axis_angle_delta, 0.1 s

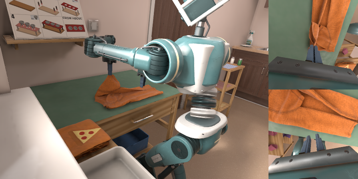R 329 32 113, 7 0 -100, 42 -91 3, 17. L 514 156 154, -12 4 -99, -97 19 13, 2. Base. Camera -413 746 516, 69 -60 -39, -63 -77 7

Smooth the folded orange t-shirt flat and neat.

right position: 0.1 -1.7 0.0; rotation: 0.08 0.15 -0.99 6.1
left position: -1.9 0.3 -0.1; rotation: -0.19 -0.79 0.59 5.1; gripper: 0.0
base: 0.0 0.0 0.0
